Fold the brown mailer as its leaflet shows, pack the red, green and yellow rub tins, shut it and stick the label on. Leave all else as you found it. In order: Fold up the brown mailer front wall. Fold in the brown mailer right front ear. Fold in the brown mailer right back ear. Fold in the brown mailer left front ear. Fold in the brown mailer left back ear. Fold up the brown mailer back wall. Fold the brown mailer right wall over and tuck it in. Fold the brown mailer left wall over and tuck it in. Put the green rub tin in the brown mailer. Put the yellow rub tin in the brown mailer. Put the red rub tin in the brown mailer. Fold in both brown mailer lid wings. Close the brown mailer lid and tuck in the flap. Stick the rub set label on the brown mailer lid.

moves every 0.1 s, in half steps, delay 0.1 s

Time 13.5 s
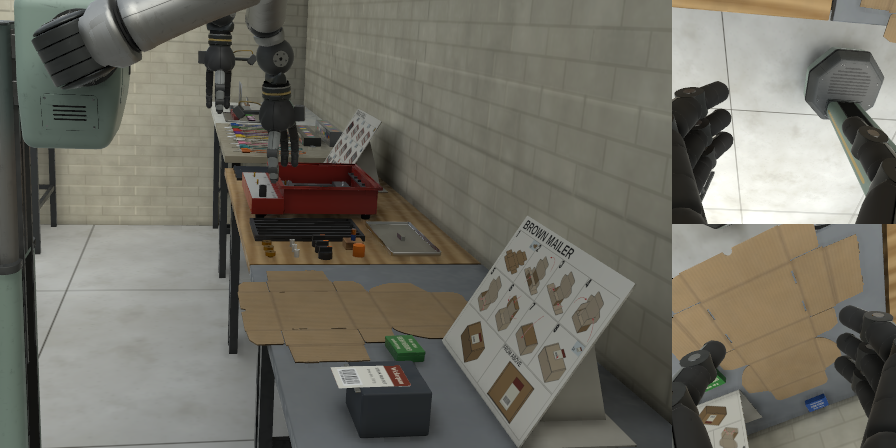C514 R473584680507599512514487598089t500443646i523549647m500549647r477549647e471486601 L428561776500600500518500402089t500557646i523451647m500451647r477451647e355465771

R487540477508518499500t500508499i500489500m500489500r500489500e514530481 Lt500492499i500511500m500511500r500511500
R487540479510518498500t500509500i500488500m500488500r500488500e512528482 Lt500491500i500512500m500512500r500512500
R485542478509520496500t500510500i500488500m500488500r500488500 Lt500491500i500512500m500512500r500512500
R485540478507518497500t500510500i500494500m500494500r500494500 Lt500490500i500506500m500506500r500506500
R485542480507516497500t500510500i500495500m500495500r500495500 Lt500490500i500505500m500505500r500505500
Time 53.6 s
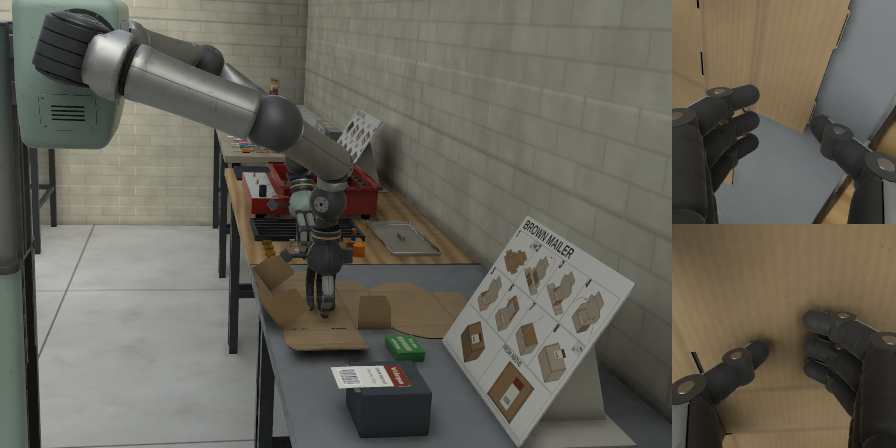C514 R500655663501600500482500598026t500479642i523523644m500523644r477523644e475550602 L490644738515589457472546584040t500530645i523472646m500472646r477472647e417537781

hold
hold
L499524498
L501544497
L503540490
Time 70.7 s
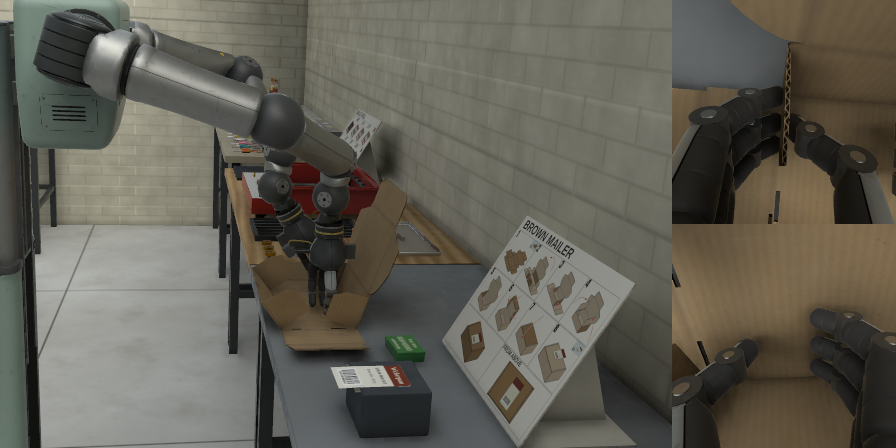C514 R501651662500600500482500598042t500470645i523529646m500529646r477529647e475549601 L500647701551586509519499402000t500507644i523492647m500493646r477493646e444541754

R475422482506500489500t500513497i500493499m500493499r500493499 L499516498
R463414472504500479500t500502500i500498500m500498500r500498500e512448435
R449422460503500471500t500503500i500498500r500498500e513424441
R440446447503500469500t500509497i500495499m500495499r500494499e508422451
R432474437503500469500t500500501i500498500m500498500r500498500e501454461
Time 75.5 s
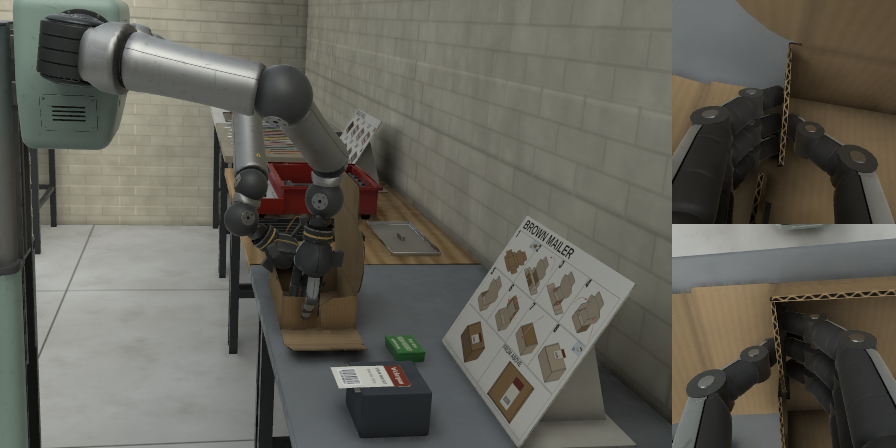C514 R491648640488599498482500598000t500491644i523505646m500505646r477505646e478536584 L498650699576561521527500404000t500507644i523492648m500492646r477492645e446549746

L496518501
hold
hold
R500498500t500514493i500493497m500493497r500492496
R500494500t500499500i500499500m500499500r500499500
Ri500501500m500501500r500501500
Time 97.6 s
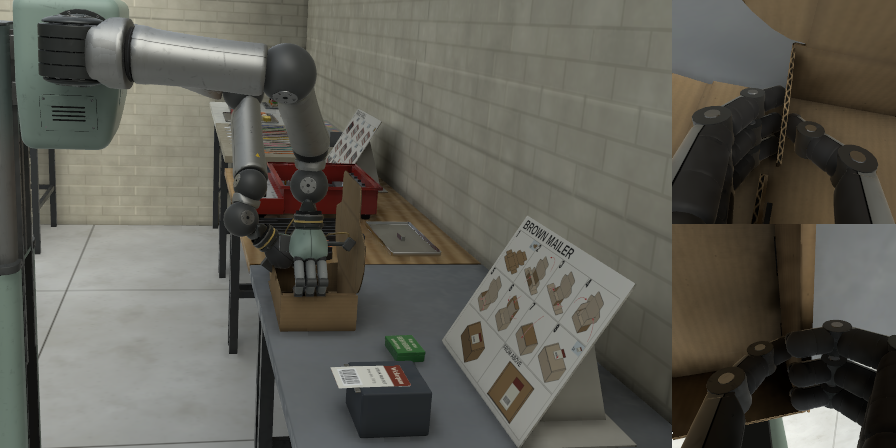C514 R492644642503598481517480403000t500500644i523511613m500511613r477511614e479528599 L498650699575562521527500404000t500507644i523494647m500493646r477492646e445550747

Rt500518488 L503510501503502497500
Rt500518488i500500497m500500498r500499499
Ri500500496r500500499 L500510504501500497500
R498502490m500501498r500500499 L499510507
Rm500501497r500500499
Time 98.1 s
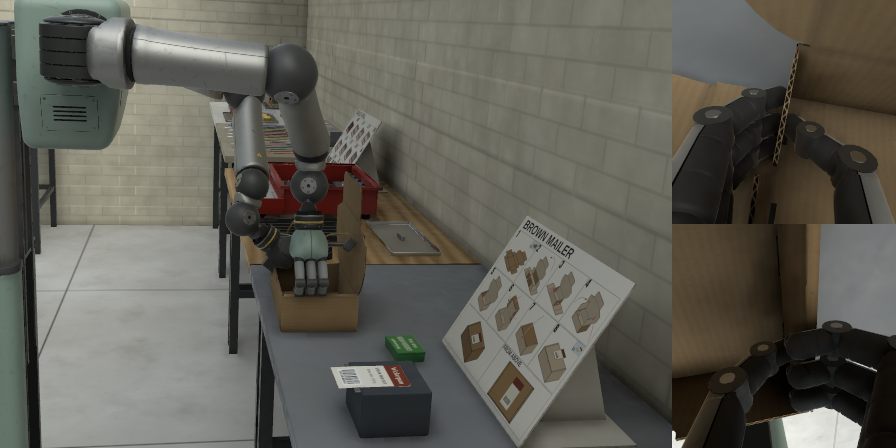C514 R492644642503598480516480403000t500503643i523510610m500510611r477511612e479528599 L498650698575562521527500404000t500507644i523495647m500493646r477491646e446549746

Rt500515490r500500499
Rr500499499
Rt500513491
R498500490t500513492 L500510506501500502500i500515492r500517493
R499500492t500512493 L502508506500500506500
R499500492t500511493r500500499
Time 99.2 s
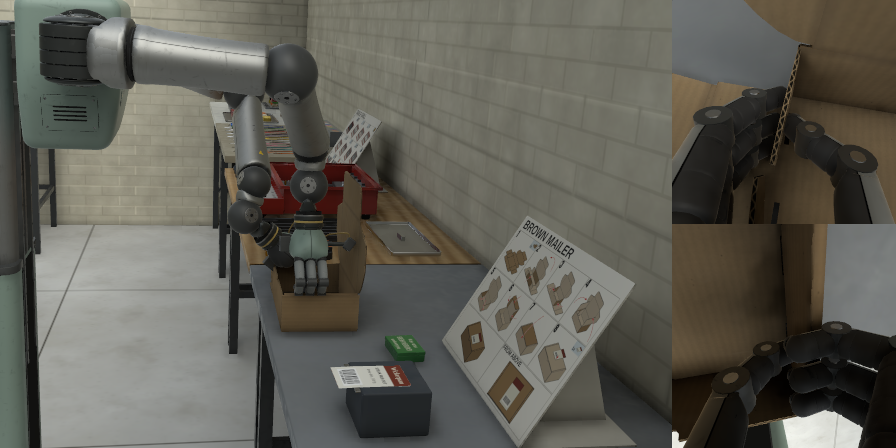C514 R492644642504598480516480403000t500505642i523511609m500511609r477511608e479528599 L498650699574564520526501403000t500507644i523495647m500493646r477490646e445550747

R498512486498504501500t500505498 Li500514493r500518492
R498514486t500504498r500501500
R498518486t500503499i500501500
R497526488501502502500t500502500
R496530491503502503500t500501500
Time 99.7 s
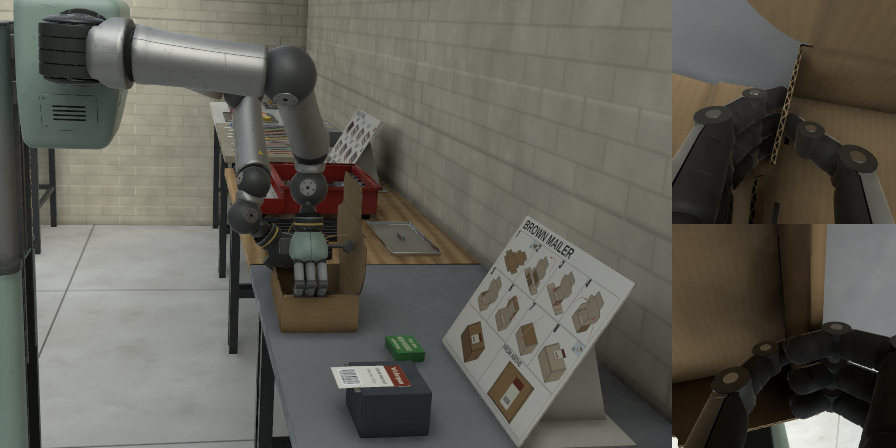C514 R492645642504598479515479403000t500505642i523511607m500511607r477511607e479529599 L498650699574564520526501403000t500507644i523495647m500493646r477490646e445549747

R496532495505500502500t500500501
R494536500506500504500
R495536504508500503500t500499501 Lr500519491
R493536505508500503500m500499502r500500505
R493536505508500503500t500499501m500499504r500499505
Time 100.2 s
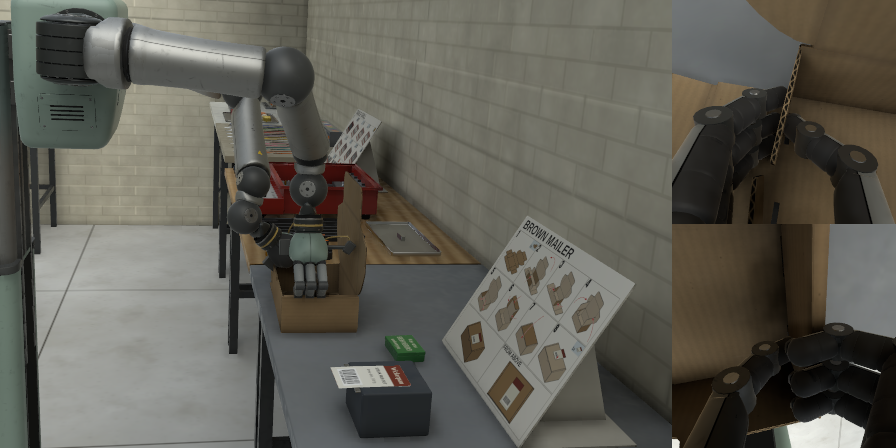C514 R492645642504598481514481403000t500504644i523511606m500512606r477512605e479530599 L498650698574564521526501403000t500507644i523495647m500493646r477490647e446549747

Rt500497501
Ri500499503r500498506
Rm500498503
Rt500498500i500499503r500498506
Ri500499504m500497504r500497505
Li500513494
Ri500499504m500497504r500497505 Le513490484
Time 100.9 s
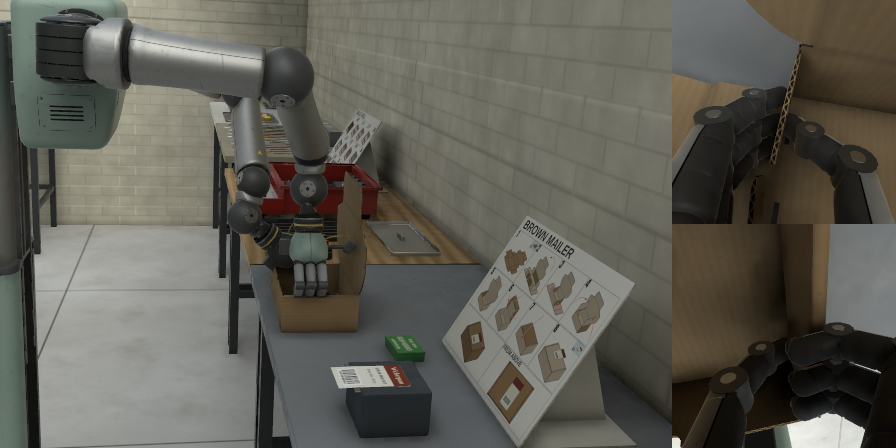C514 R492645642504598481515481403000t500500645i523511607m500512607r477511606e479530599 L498650699574564521526501403000t500507644i523495647m500493646r477490647e445550747

Ri500499505m500497505r500497506 Le523480467
Le530474456
Rr500498506 Le529472449
Rm500498504r500498506 Lr500520490e528472446
Ri500500504 Lt500474484i500512494m500514493r500519491e528470441
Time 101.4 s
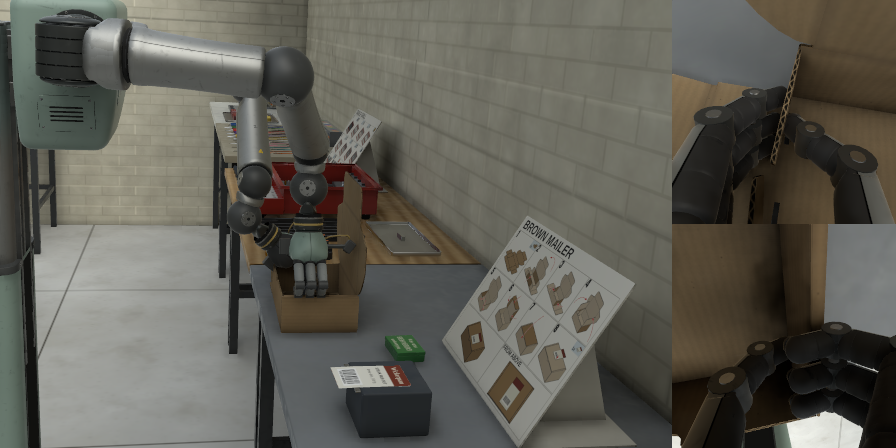C514 R492645642504598481515481403000t500500645i523510608m500511608r477511608e479530599 L498650698574564520526501403000t500507644i523495647m500493647r477490647e451544738

R496532506 L501508502t500487493i500506497m500507497r500510496e521480455
R498516505 L501506493500504500500t500501500i500499500m500500501r500500501e508492477
R500502506 L502502488498502501500m500499500r500499500e500502496
R500486504m500498502 L502498488499496503500t500501500e495514504
R497462508512502502500i500501502m500499502 L503496490499490503500t500501500i500501499m500500499r500500499
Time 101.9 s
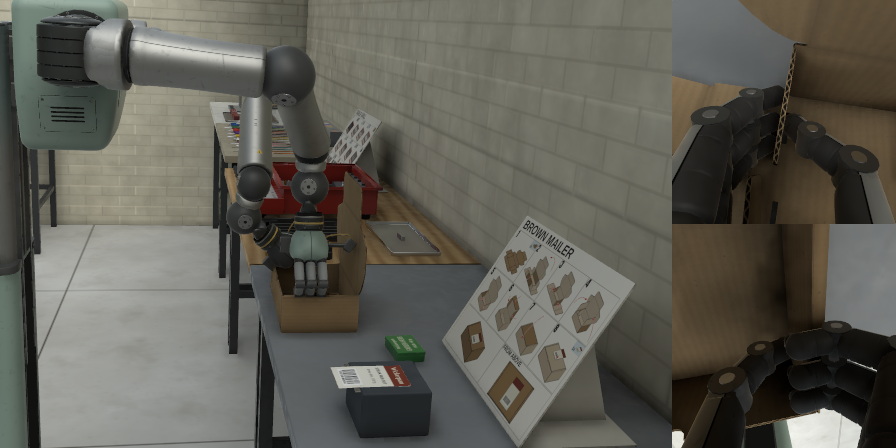C514 R492644643503598483515482403000t500500645i523511612m500510612r477510613e479528598 L499650697574564520525501403000t500509644i523492648m500490647r477488647e455540731

R489438511519502503500i500500497m500501497r500501499e504456451 L501494491500484500500t500501500i500500499m500499499r500499500
R481452523540500508500r500502496 L497492488501482497500t500505500i500496499m500495500r500495500
R480490536567500512500i500500496m500502496r500502495 L497494488501482497500t500511500i500489499m500492500r500490500
R486516545562500510500 L492480490500486500500t500514500i500487499m500489500r500487499
R493528546532500504500 L483458490t500510500i500490500m500492500r500488499
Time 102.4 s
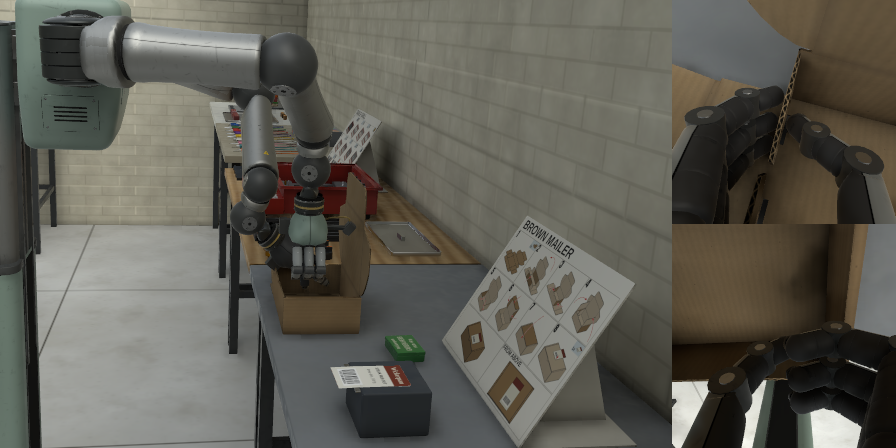C514 R489635649498599513515513402000t500500645i523510609m500510609r477510610e478525577 L499648695571565529537500407008t500513644i523489647m500487647r477484647e452549731

R491534553 L476444494498498501500r500495500e509480490
R490550549 L467430513488498513500r500501500e519416514
R492572533 L456410529474494536500r500504501e499370584
R493564516 L449410540461494552500e453374646
R496528506 L452426547455496555500e414410662
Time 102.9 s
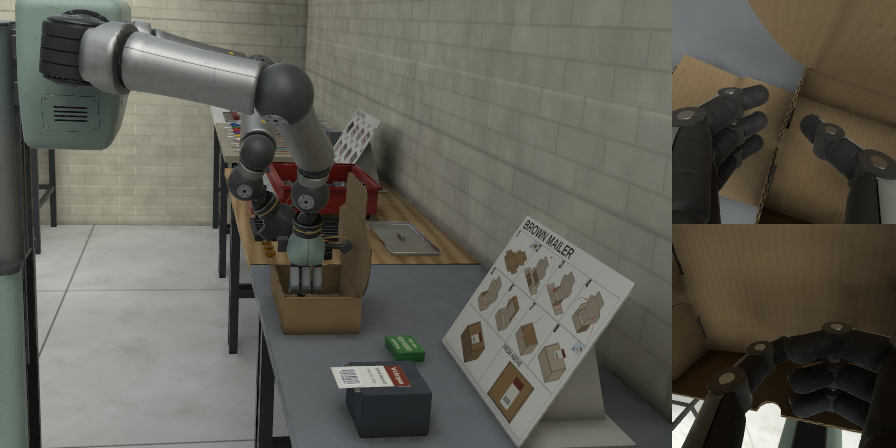C514 R488648661495596527514527405000t500500645i523511608m500511608r477511608e478537581 L492632697560576525542497409026t500523644i523479647m500479647r477477646e453535739

L464448551456474541500
L482476551460440525500
L492498551466416518500
L498504555471408514500
L497504557473406513500
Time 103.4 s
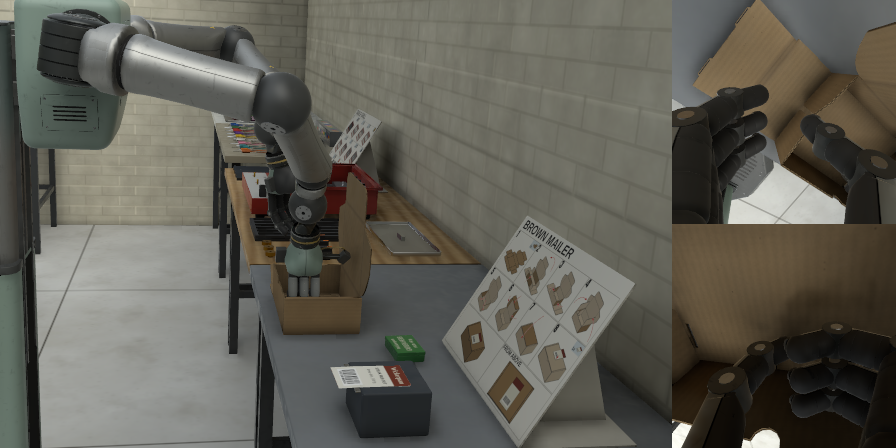C514 R487651662496596527514527405000t500500645i523511608m500511608r477511608e478539582 L484621710527596506576482438026t500523644i523479647m500479647r477479647e436524767

L495508558473404513500e465514531
L496510555473404513500e466510529
L498510553473404513500
L499514546475404512500
L499522541481404512500
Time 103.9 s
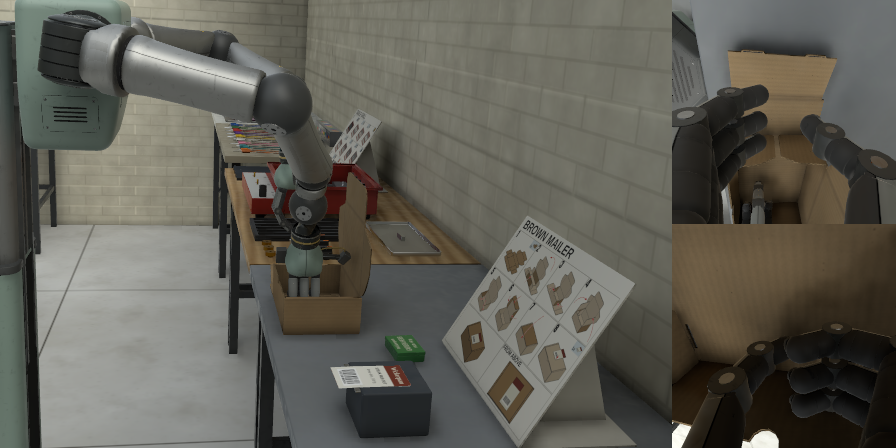C514 R487652662496596527514527405000t500500645i523511608m500511608r477511608e478539582 L483624726512599497596489527026t500523644i523479647m500479647r477479647e426528777

L500534537488402513500
L502546532491402516500
L504558531491402516500
L504566526493404516500e507538486
L501552519496428510500e508528488
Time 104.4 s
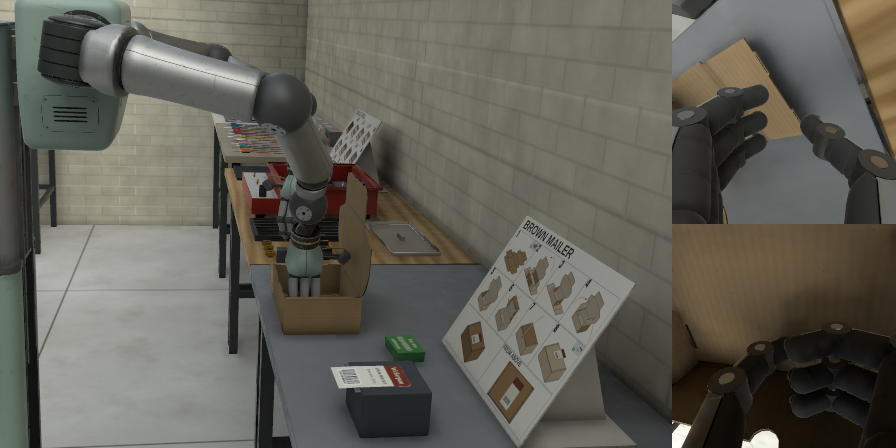C514 R487652662496596527514527405000t500500645i523511608m500511608r477511608e478539582 L484635737504600491535507594026t500523644i523479647m500479647r477479647e422537778

L499522507499468503500
L497502499500494500500
hold
hold
hold
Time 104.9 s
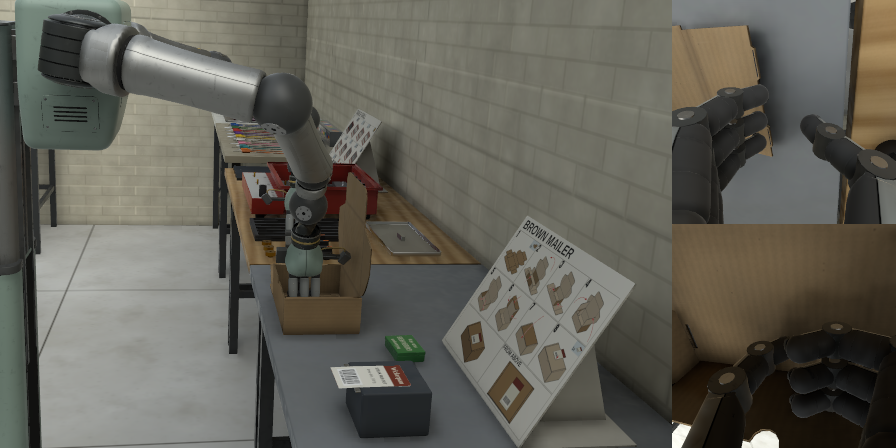C514 R487651662496596527514527405000t500500645i523511608m500511608r477511608e478539582 L484642739502599490502510599026t500523644i523479647m500479647r477479647e423540777

L497498499
L496496500
hold
hold
hold
Lt500499501
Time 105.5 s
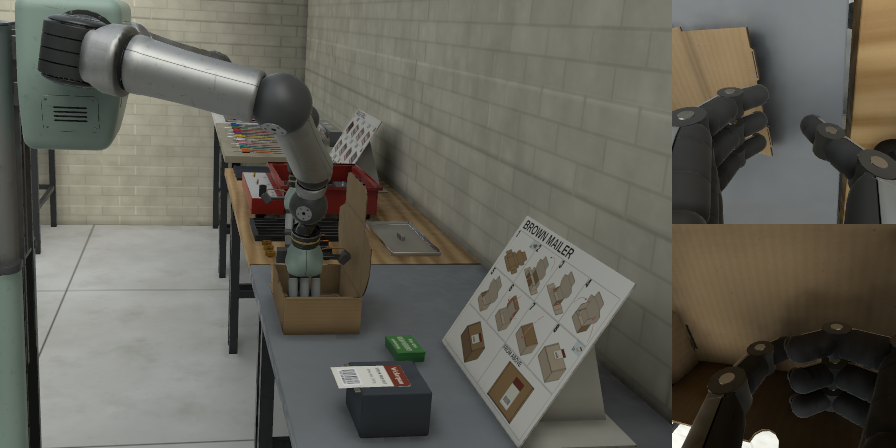C514 R487652662496596527514527405000t500500645i523511608m500511608r477511608e478539582 L484642739502599490503510599026t500523644i523479647m500479647r477479647e422540777

Lt500486500i500503502m500503502r500503502
L497498499t500469501i500505506m500506506r500506506
Lt500451492i500510508m500510508r500510508
Lt500447483i500506507m500506507r500507506
Lt500463485i500508502m500508502r500508502
Li500505500m500509500r500505500
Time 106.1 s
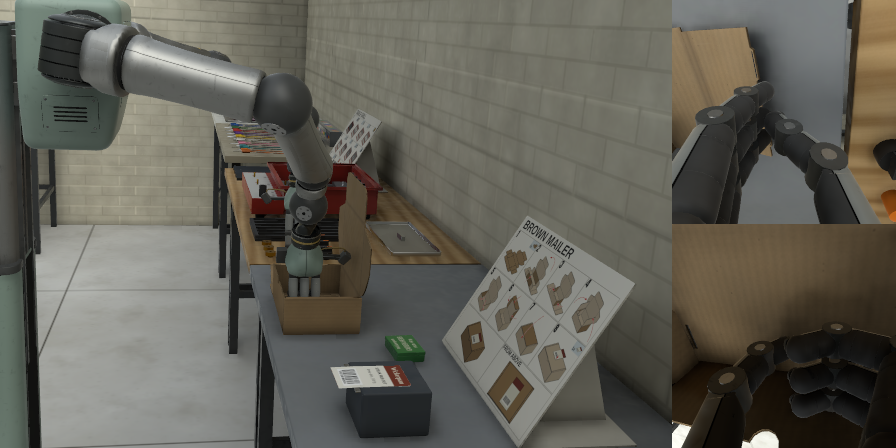C514 R487652662496596527514527405000t500500645i523511608m500511608r477511608e478539582 L484642739502599490503510599000t500488645i523484655m500477656r477484655e422540777

Lt500483488i500504500m500513499r500504500
Lt500493494i500505497m500518496r500505496
Lt500502497i500507484m500524483r500507483
Lt500514500i500504465m500524464r500506465
Lt500517500i500497458m500514455r500495459
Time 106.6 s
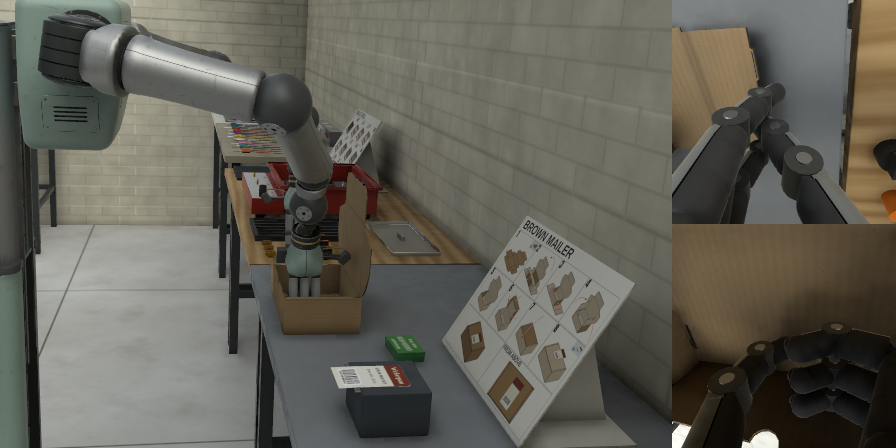C514 R487652662496596527514527405000t500500645i523511608m500511608r477511608e478539582 L484642739502599490503510599000t500482644i523495651m500473656r477495650e422540777

Lt500518501i500491472m500512464r500492473
Lm500512474r500491488
Lt500508501m500500493
Li500497497m500500496r500496497
R499502496 L499504496t500502501i500498496m500501496r500498497
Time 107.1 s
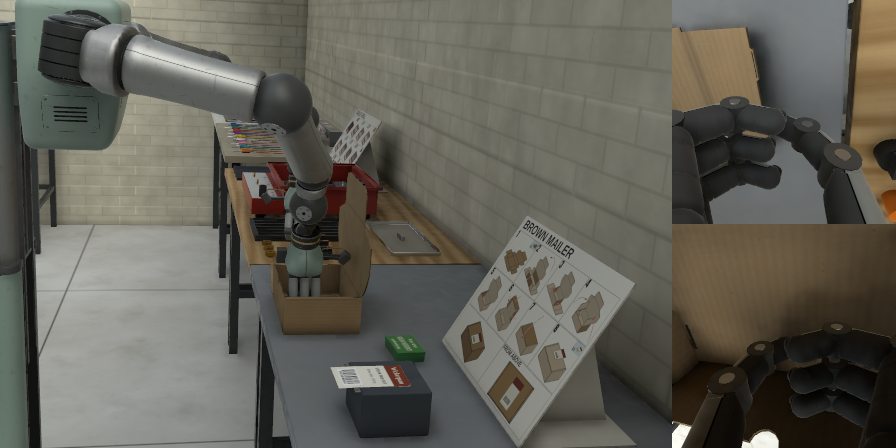C514 R487652662496596527514527405000t500500645i523511608m500511608r477511608e478539582 L484642739502599490503510599000t500500643i523491612m500486613r477491611e422540777

R504512488500498500500 L497524488500498500500
R506522483 L499542481500496500500t500500501m500501498
R503528486502498499500 L500550483t500499501m500501499
R501526491 L500548483
R500528489 L502532473
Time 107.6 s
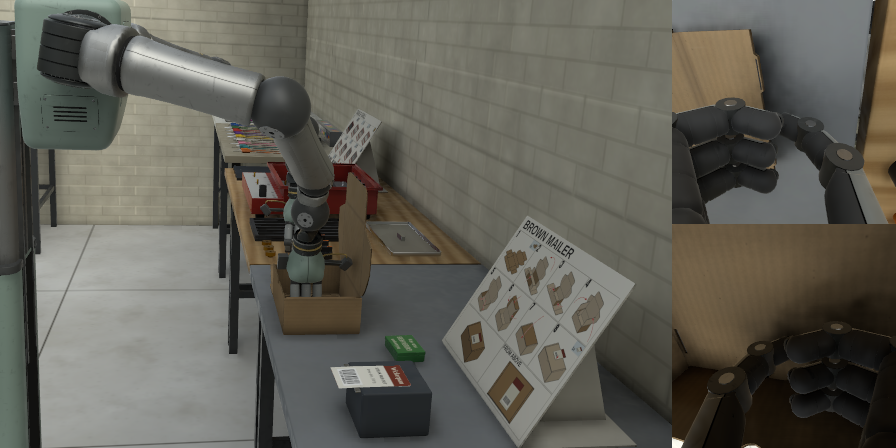C514 R488654661495596528516528405000t500501643i523511608m500511608r477511608e477541581 L484650737502599490501510599000t500502644i523489608m500487609r477489608e424545774

Rt500500501 L509506464497500499500t500499500m500501499
Rt500501502 L508472467486500497500
Rt500500503 L506444472474502495500
L506426467472504494500
L508422456474508493500t500499500
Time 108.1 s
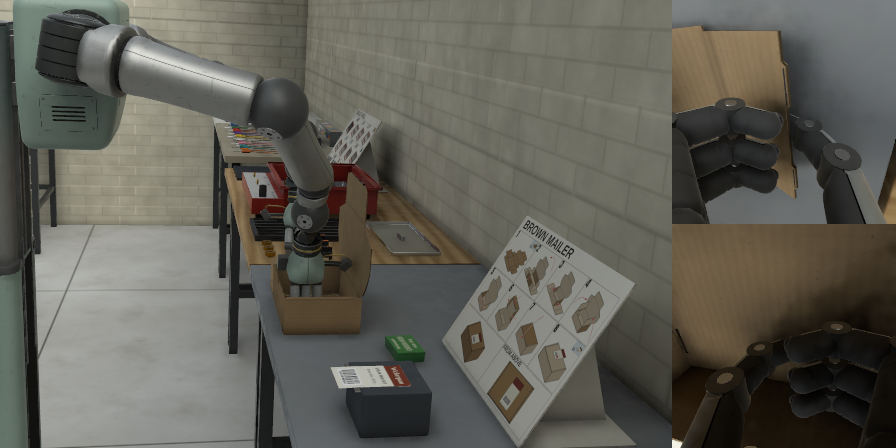C514 R488655661495596529516529406000t500501642i523511608m500511608r477511608e477541582 L485648729504598480502520598000t500501645i523489608m500488608r477489608e423546775

R501526487 L512422439475512493500e492476512
Rt500499504 L515430425478518489500t500498500e503480503
L518442411483526485500e514490492
L518458405489532483500t500497499e527496482
Rt500497505 L516478405496544480500
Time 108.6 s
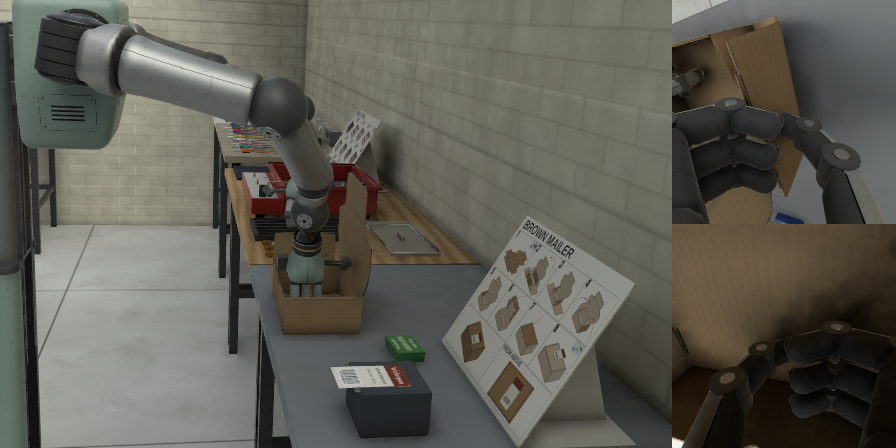C514 R488654661495596529516529406000t500502643i523511608m500511608r477511608e477541582 L488629711508591459519539590000t500501646i523489608m500488608r477489608e422541777

Rt500496505 L515498410503554475500
L515516420508562471500
Rt500495505 L512528433511568470500
Rt500494505 L507536452513572467500
L503536471511572468500
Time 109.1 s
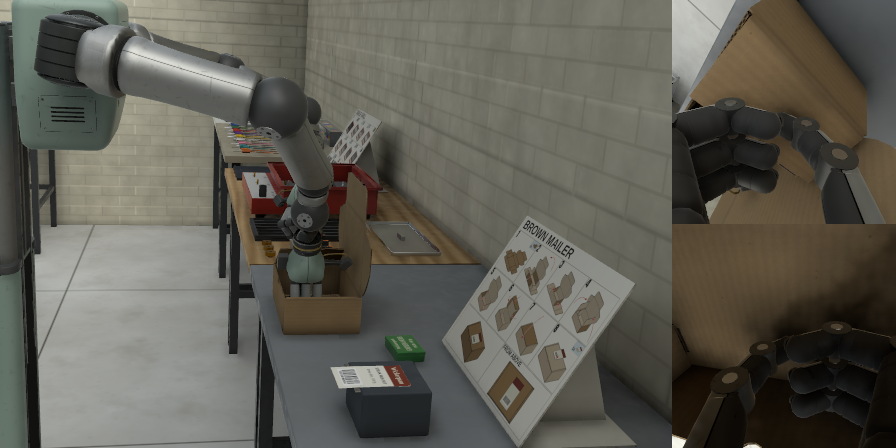C514 R488654661495596529516529406000t500502644i523511608m500511608r477511608e477541581 L491629689507590458570526566000t500499645i523489608m500488608r477489608e434541766

L498532486508574467500e517492483
Rt500493505 L496520500505574465500t500501501
L489492520496572463500
L480470542486572460500t500502501
Rt500493505 L476464568477572453500
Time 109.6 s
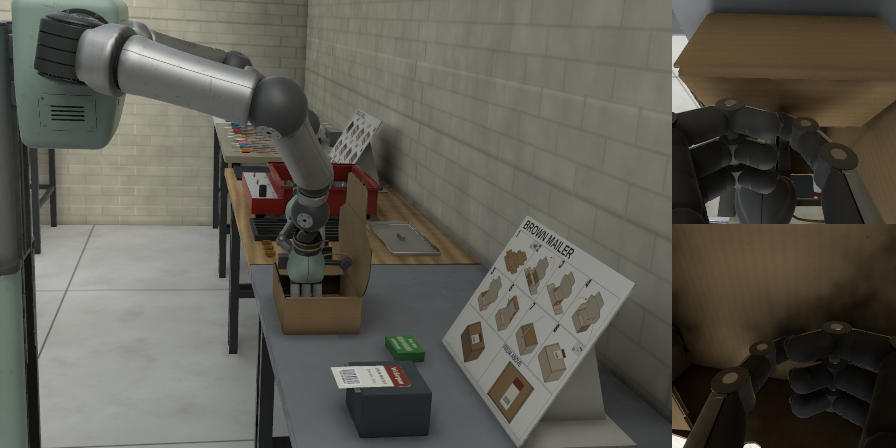C514 R488654661495596529516529406000t500501645i523511608m500511608r477511608e477541581 L490634686508590457600494505000t500499645i523489608m500488608r477489608e436539765

L472474585471568449500
Rt500493505 L471492598466566443500
Rt500492505 L473514599464562437500
L478538589469556433500t500501501
Rt500491505 L483554569476552430500
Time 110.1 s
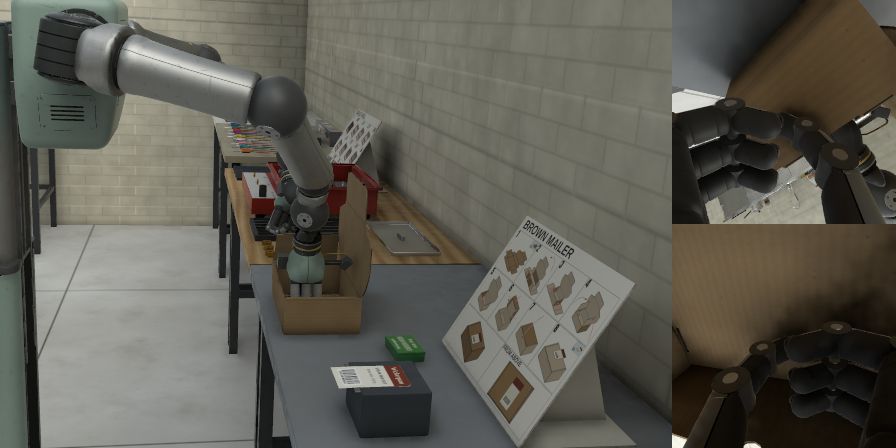C514 R488654661496596528516529406000t500502645i523511608m500511608r477511608e477541581 L483630708512569429569442456000t500500645i523489608m500488608r477489608e414538783

L491552532488548432500t500501500
L497540499497540439500t500500499
Rt500491505 L506512472501522465500
L510488459502506488500e509494496
Rt500491504 L510474451e508486499
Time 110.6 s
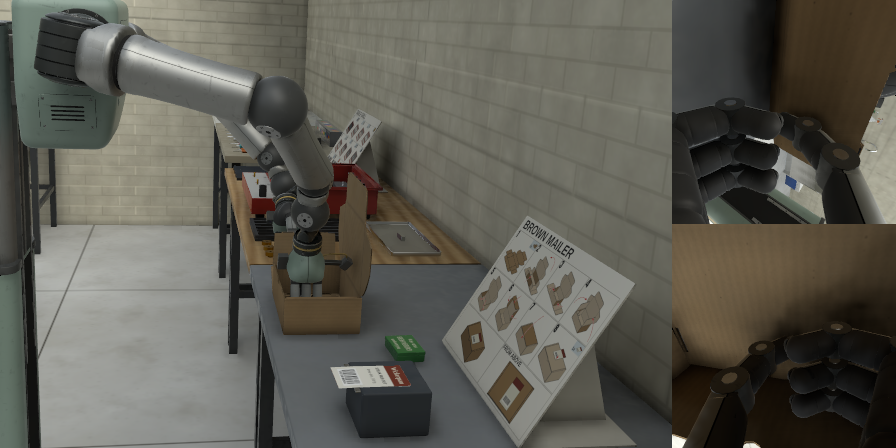C514 R488654661495596528516529406000t500501645i523511608m500511608r477511608e477541581 L481640715514553416509415448000t500500645i523489608m500489608r477489608e413545782

L509472447e510490498
L512476444496500500500t500500501e510502494
L513482441491500499500e515510490
Rt500493504 L512492439491500499500e516520485
L510498440493500499500e517524483
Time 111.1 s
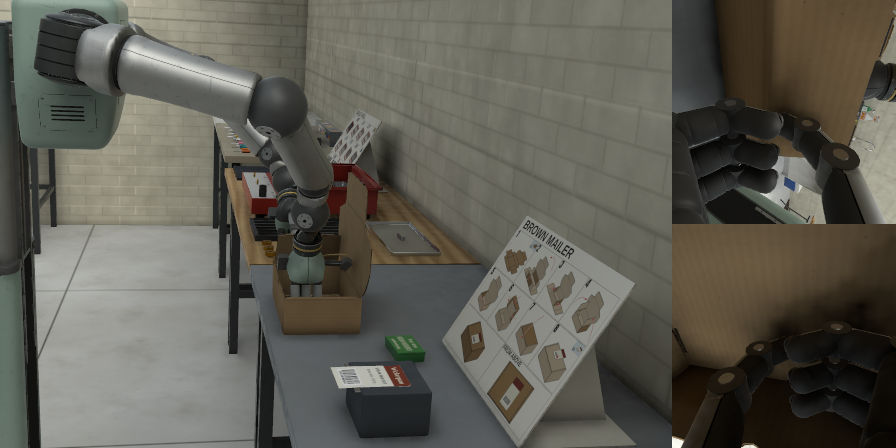C514 R488654661495596528516529406000t500500644i523511608m500511608r477511608e477541581 L483633701514550415508414450000t500499645i523489608m500489608r477489608e416544780

L510504449496500500500e517520483
Rt500494505 L507510458501500502500e519512484
L507512469512500502500t500502501e523496487
L504512479523500504500
Rt500495505 L504514488528498506500
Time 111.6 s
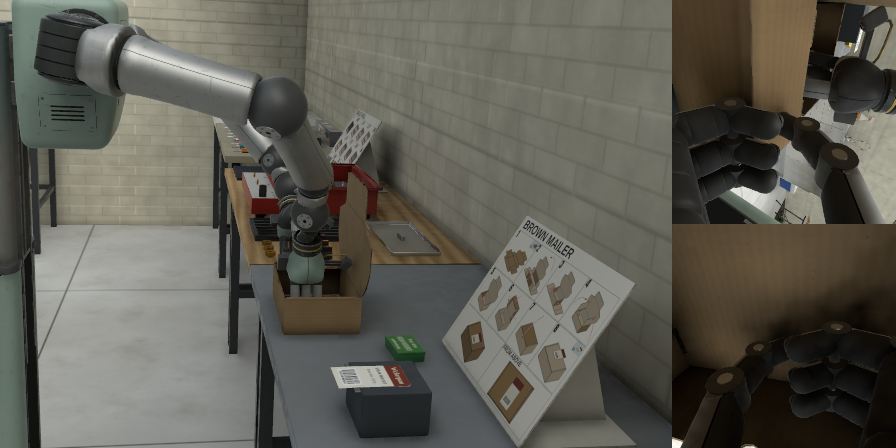C514 R488654661495596528516529406000t500500643i523511608m500511608r477511608e477541581 L486635688514552416508415448000t500500645i523489608m500489608r477489608e422546776

L501514493528500506500
L500510496519500503500
Lt500499500
hold
Lt500499499
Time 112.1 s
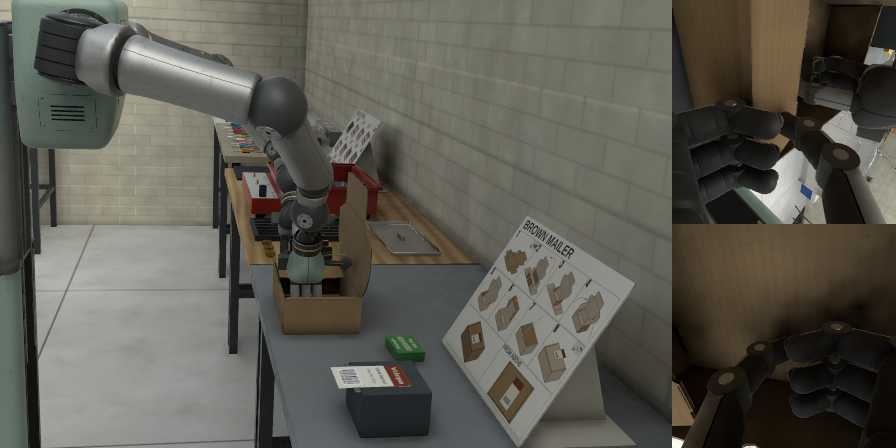C514 R488654661495596528516529406000t500501644i523511608m500511608r477511608e477541582 L486637687513566426510425435000t500501646i523489608m500489608r477489608e425542775

hold
L501506497508500503500t500498499
L500510500519500505500
L500514500520500503500
L501518502514500503500t500497499
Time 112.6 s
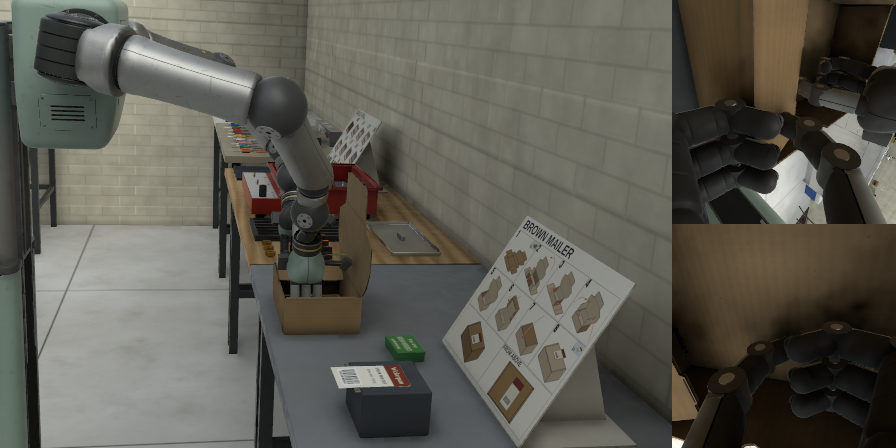C514 R488654661495596528516529406000t500501644i523511608m500511608r477511608e477541581 L486638687512571430512429430000t500501645i523489608m500489608r477489608e427541773

Rt500495505 L501520502512500504500
L501522497512500504500
L500522496512500502500t500497499i500500501
L501522493512500502500m500500502r500499502
L501524491512500502500
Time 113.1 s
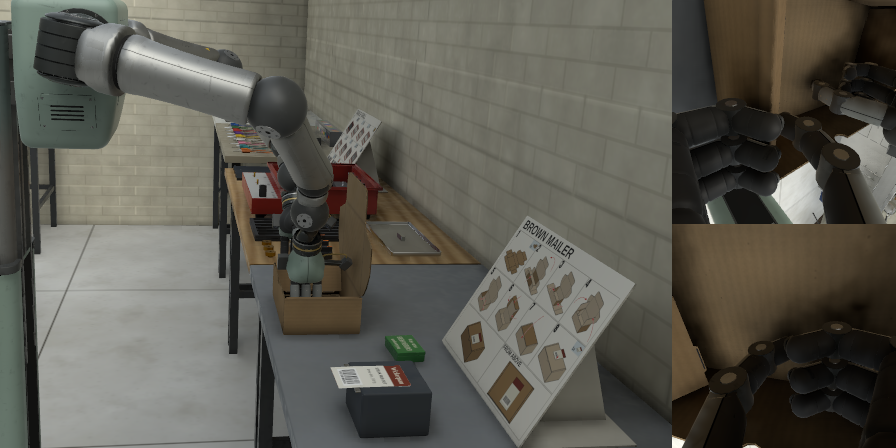C514 R488654661496596528516529406000t500501644i523511608m500511608r477511608e477541582 L486641688511579440513439422000t500501645i523489607m500489607r477490606e431539770

Rt500493505 L500526489512500504500t500497499i500499503
L500528489517500506500
L500528489525500507500m500498505r500497506
L498528490532502509500t500497499m500497506r500497507
Rt500492506 L499524492533502508500i500497505m500497507r500496508
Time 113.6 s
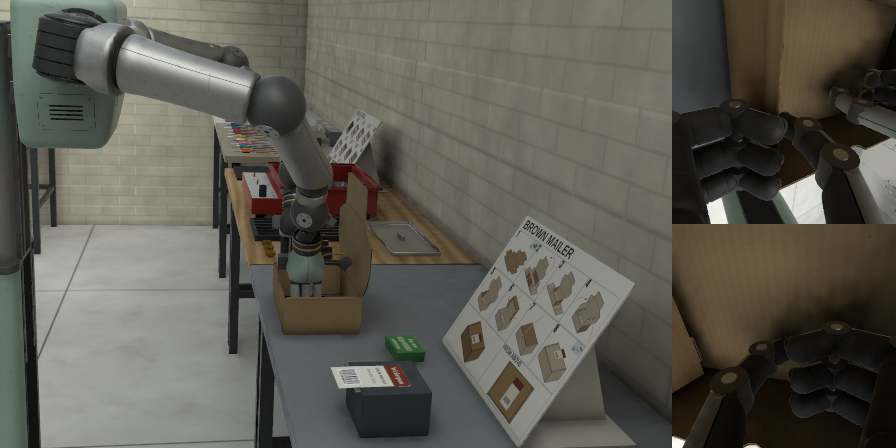C514 R488654661496596528516528405000t500502644i523511608m500511608r477511608e477541582 L486643689509588454515453413000t500500645i523491604m500491604r477491604e436536765

L500522494535500507500t500496499i500497506m500497508r500496508
L499518496536500509500i500497506m500497508r500496508
Rt500492505 L499516498536500509500t500496498i500497506m500497506r500496508
Rt500492505 L499516503535500507500i500497507m500497507r500497507
L498512505531500507500m500498506
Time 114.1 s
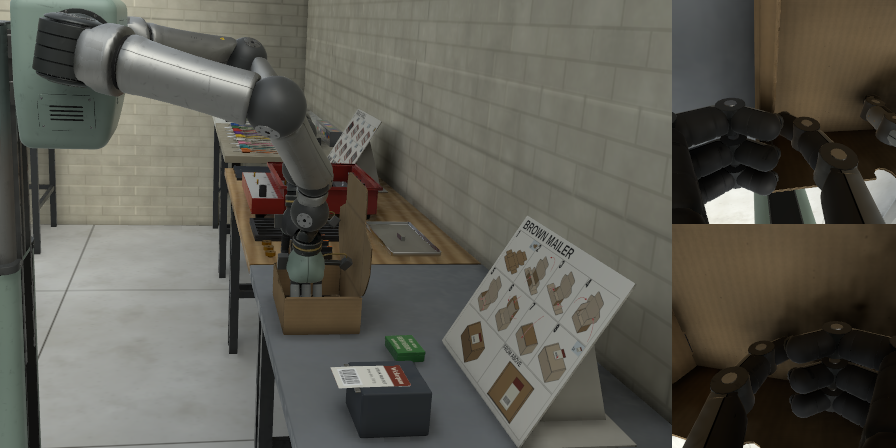C514 R488654661496596528516529406000t500501645i523511608m500511608r477511608e477541582 L486644690503599486516485402000t500500646i523489607m500489607r477489607e448530749

L499508507526500505500r500498506
L497506510521500504500i500499504
R500530494 L498502512517500504500e515492462
L496502512512500504500t500496497
Rt500494504 L497502514508498503500i500500501r500499501
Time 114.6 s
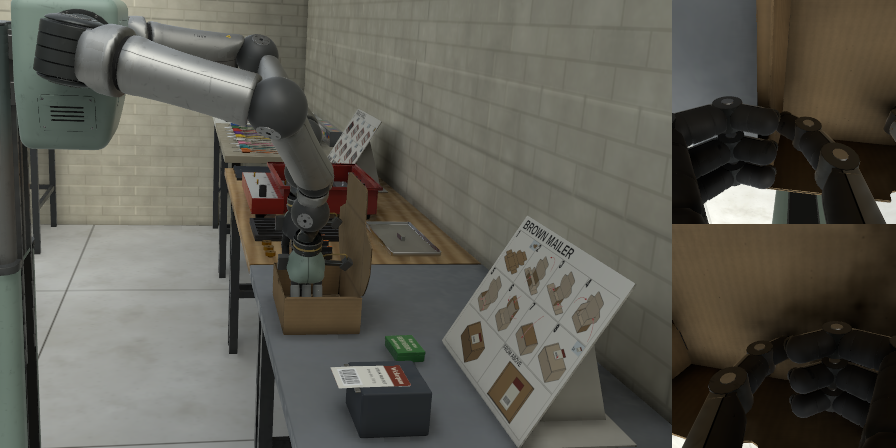C514 R488654660495596529516529406000t500499645i523511608m500511608r477511608e477541581 L485644690499600508516508402000t500502646i523488612m500488612r477488612e455528735

Lt500494496i500500499m500500502r500499500
Li500501498m500501497r500501498
Rt500495503 Lt500491495i500501496m500502495r500502496
Lr500502496
L497502510502500499500t500490495
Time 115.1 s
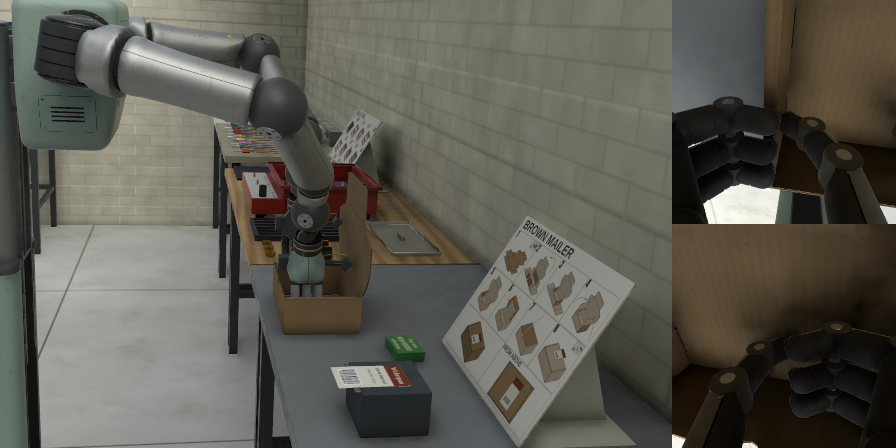C514 R488654660495596529516529406000t500499645i523511608m500511608r477511608e477541581 L485643691498599512516512402000t500504646i523488611m500488611r477488611e456527733

Rt500496503 L499504507509500501500t500489495
L498508505517500504500t500489494
Rt500497503 L500512504515498505500t500488494
L498516505t500488494
L498520505
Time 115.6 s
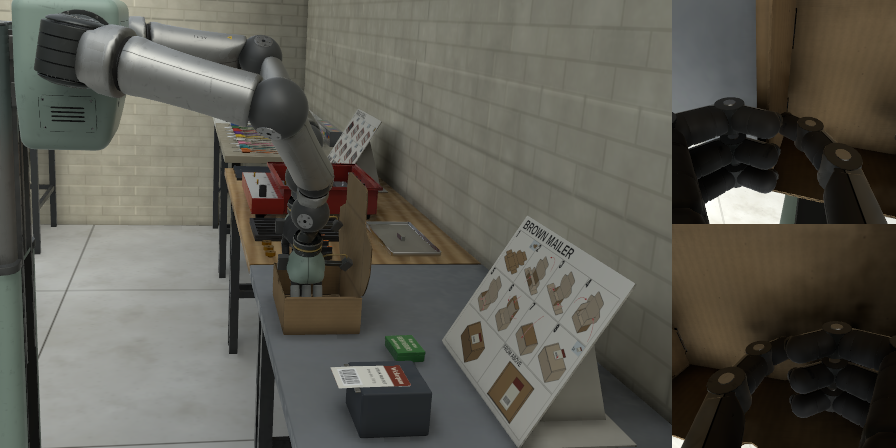C514 R488654660495596529516529406000t500499645i523511608m500511608r477511608e477541581 L485644691498598519516520403000t500501645i523488609m500489608r477489608e457529726

Rt500498503 L499526503i500501500
L501530497501500502500t500490496
L501534491
L502536488
Rt500497503 L502538484
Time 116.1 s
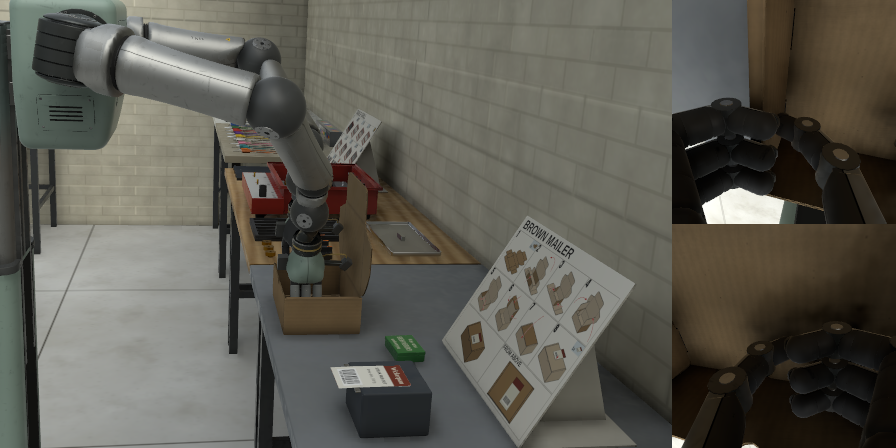C514 R488654661496596529516529406000t500501644i523511608m500511608r477511608e477541582 L485645690498598522517522404000t500499644i523486607m500487607r477487607e458530723

L501538482i500503502m500503502r500503502
R501528491496500501500 L501536482t500493497i500505501r500505501
R501528491 L501536482t500494498i500506501
Lt500495498i500507501m500504502r500507502
Lm500505502r500507502
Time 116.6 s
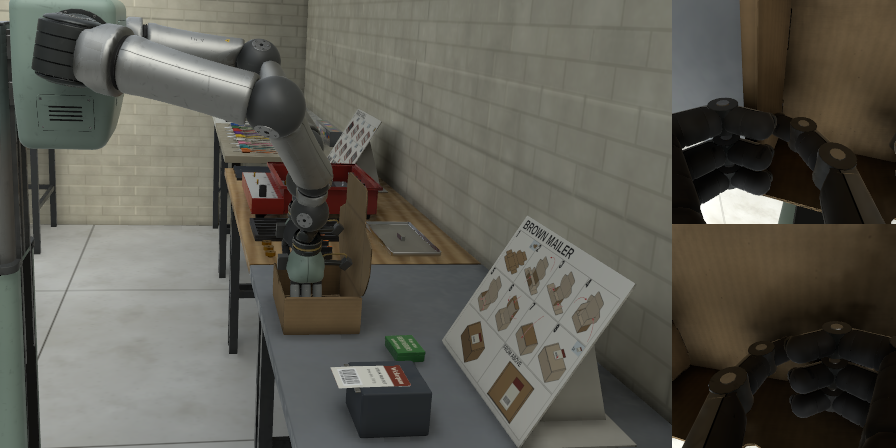C514 R488654661496596528516528405000t500502644i523511608m500511608r477511608e477541582 L486645689498597523517523404000t500496643i523486607m500485607r477486607e458531720

Rt500495504 Li500505502m500505503r500505503
Li500506502m500506503r500505503
L500528489t500498499i500506502r500506503
L501514491t500499500i500506502m500507502
L501498493
